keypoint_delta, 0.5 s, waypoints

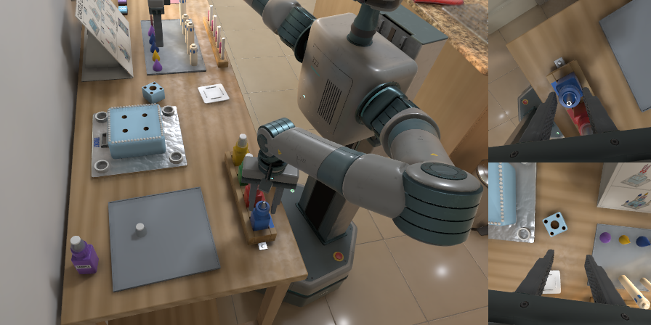R -231 699 1149, 0 100 0, -20 0 98, 56. L 121 801 543, 1 100 0, -99 1 10, 47. Base. Camera 1767, 7 75 65, 100 -9 0

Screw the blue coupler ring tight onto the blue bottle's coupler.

L502500499518500499478501503
